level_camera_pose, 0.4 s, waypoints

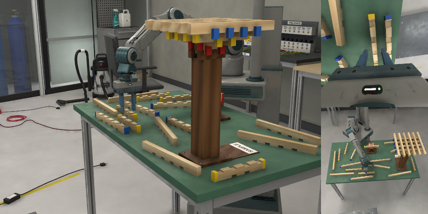R -142 434 1600, 0 100 -1, -87 0 -49, 40. Base. Camera 1293, 0 26 97, 100 1 0
R465609650500600499413500451040 B500500500

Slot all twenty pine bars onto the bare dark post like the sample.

R465624650500600499412500452040
